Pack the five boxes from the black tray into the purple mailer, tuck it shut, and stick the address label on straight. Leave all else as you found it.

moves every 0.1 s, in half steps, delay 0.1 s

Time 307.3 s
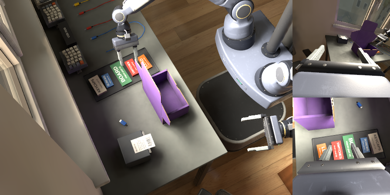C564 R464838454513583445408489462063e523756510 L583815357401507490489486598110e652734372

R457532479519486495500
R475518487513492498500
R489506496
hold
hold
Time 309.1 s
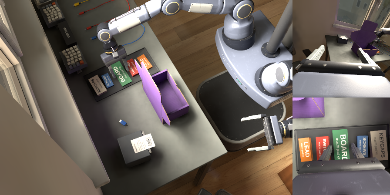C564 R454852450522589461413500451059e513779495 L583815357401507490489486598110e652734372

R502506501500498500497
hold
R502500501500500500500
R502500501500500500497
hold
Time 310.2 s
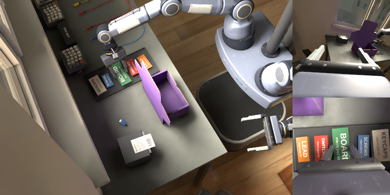C564 R454852450523589461413500450053e513780495 L583815357401507490489486598110e652734372

R523440512
R548438522500502500500
R573442530
R588448529500502500500
R595456524500504500500
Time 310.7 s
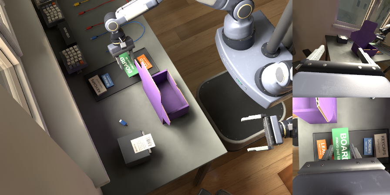C564 R466838455522589460413500451053e521760501 L583815357401507490489486598110e652734372

R601466511500504500500
R600474499501506498500
R589480479
R574486458499504497500
R556492433
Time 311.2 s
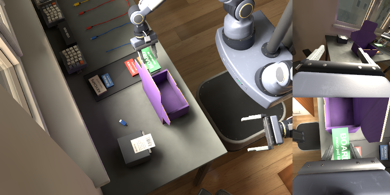C564 R491830453520589460410500455053e538739509 L583815357401507490489486598110e652734372

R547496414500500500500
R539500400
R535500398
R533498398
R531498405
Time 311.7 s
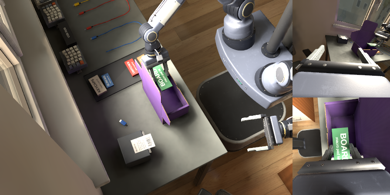C564 R503830428520589460410500456053e541737499 L583815357401507490489486598110e652734372

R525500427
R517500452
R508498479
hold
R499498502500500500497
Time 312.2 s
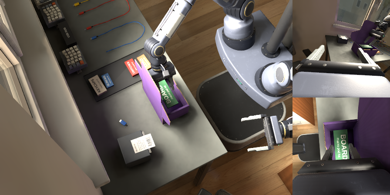C564 R508830413520589460410500456050e541739488 L583815357401507490489486598110e652734372

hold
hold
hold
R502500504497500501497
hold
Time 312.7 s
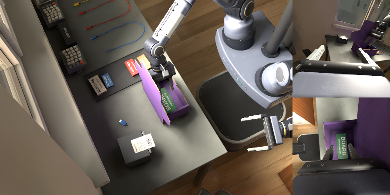C564 R507830413520589460410500456044e541740488 L583815357401507490489486598110e652734372

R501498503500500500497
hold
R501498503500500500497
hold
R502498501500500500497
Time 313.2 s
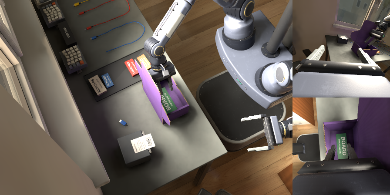C564 R507830413520589459410500456038e541739489 L583815357401507490489486598110e652734372

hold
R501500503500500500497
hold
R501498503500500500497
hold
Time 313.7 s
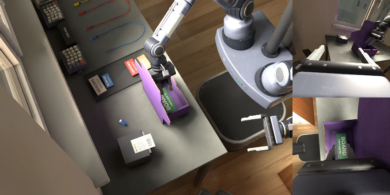C564 R508830413520589459410500456029e541739489 L583815357401507490489486598110e652734372

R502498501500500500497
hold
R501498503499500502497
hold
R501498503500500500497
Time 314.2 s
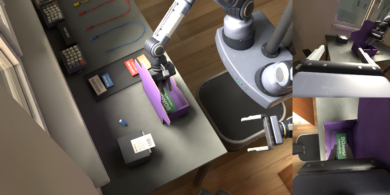C564 R508830413520589459410500456023e541739489 L583815357401507490489486598110e652734372

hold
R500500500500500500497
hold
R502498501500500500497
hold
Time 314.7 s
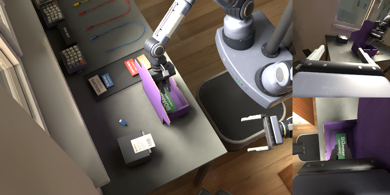C564 R507830413520589459410500456014e541739488 L583815357401507490489486598110e652734372

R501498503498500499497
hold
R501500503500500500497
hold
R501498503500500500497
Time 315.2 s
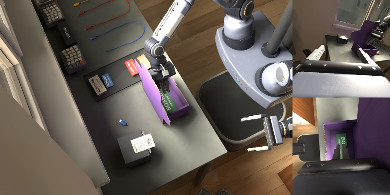C564 R507830413520589459410500456006e541740489 L583815357401507490489486598110e652734372

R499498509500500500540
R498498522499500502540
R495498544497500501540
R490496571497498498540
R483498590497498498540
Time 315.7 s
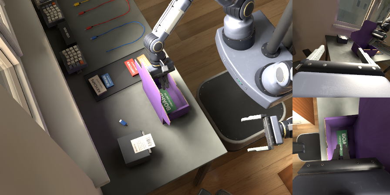C564 R506830420520589458410500456015e541738492 L583815357401507490489486598110e652734372

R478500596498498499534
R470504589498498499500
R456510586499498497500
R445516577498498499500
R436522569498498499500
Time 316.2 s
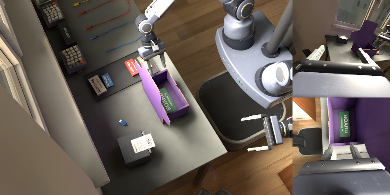C564 R497831444522587457411500454056e540738506 L583815357401507490489486598110e652734372

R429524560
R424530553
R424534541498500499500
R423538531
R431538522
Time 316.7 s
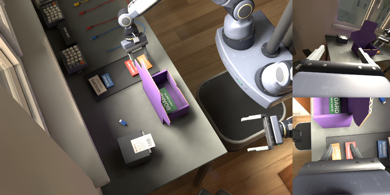C564 R477840458524587456411500454056e528749508 L583815357401507490489486598110e652734372

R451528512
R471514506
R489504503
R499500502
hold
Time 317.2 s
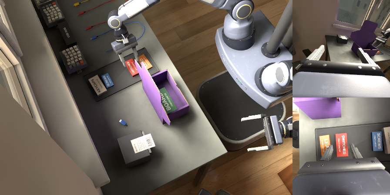C564 R467845460524587456411500454056e521760507 L583815357401507490489486598110e652734372

hold
R501506498
R503516495500500500497
R505524491
R506526490
R508526491499500502500
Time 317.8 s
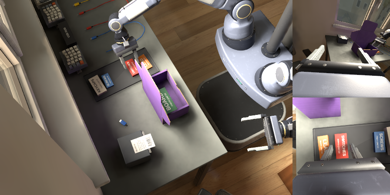C564 R467849459524587456411501454056e520761506 L583815357401507490489486598110e652734372

R507522492
R505516496500500500497
R502508497
R501502498500500500497
R502500501
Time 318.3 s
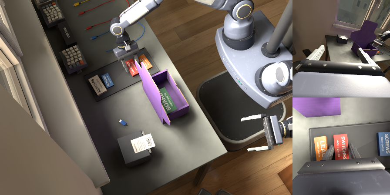C564 R468854457523587456411500454047e519763505 L583815357401507490489486598110e652734372

R502500501500500500497
hold
R502500501500500500497
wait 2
R500492504
R498480508
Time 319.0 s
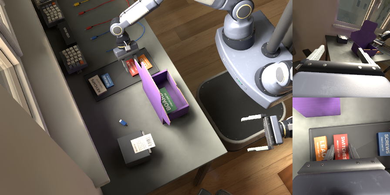C564 R468854457523587456411500454043e519763505 L583815357401507490489486598110e652734372

R497462512500500500497
R502448515
R518442513
R535442507
R553448497
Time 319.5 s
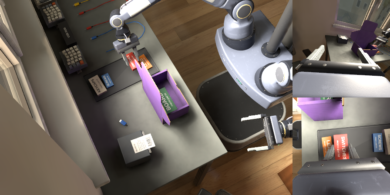C564 R470842460523587456411500454043e522757507 L583815357401507490489486598110e652734372

R564454490
R574460477500502500500
R579470466
R580476452
R570480442
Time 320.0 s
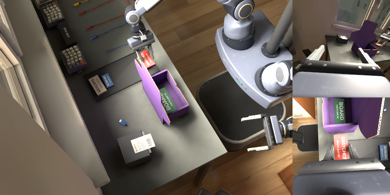C564 R489832454523587456411500455043e535742510 L583815357401507490489486598110e652734372

R555488428500502500500
R545494417
R537498408
R531498405
R529498405498502499500
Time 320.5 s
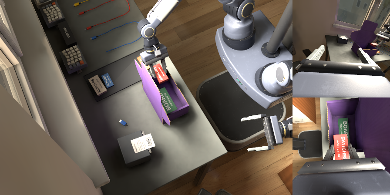C564 R502830432522587456411500455043e540737502 L583815357401507490489486598110e652734372

R527500411
R519500432
R513498459
R506498482
hold
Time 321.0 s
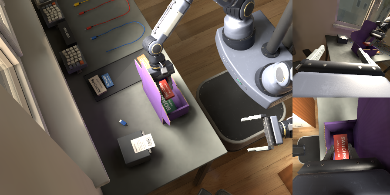C564 R507830413522587455410500456043e540740490 L583815357401507490489486598110e652734372

hold
R501498503
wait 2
R501508503
R501520503
R501538503
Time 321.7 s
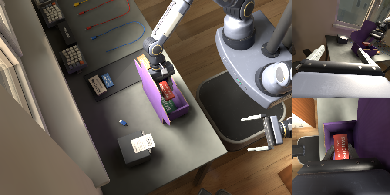C564 R507831413522586455410500456043e540740490 L583815357401507490489486598110e652734372

R501556503
R502564501
R502562501
R501552503
R501538503
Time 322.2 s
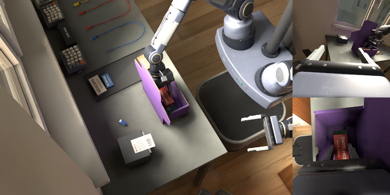C564 R507847413522586455410500456043e534747487 L583815357401507490489486598110e652734372

R501524503
R499512502499500502512
hold
hold
hold
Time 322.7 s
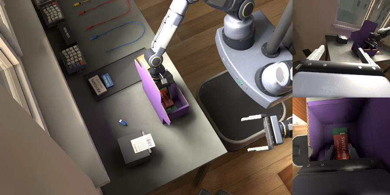C564 R507852413522586455410499456049e532750486 L583815357401507490489486598110e652734372

hold
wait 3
R503484502
R502462504e512482512
R501432503e522470518
R500414507502500501500e530462520
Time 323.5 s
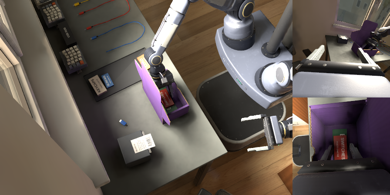C564 R507850413522586455410500456055e533748487 L583815357401507490489486598110e652734372

R497418521503494507500
R489434538503488511500
R481458559503480514500
R478474576506476517500
R476484583507474520500
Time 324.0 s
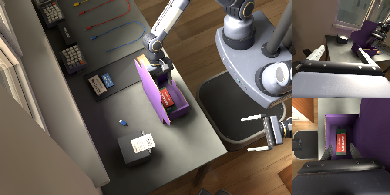C564 R505830421519589458415494448055e540738494 L583815357401507490489486598110e652734372

R476486583507472523500
R473488584507472523500
R473486584507472523500
R474486587508472521500
R473486584508472521500
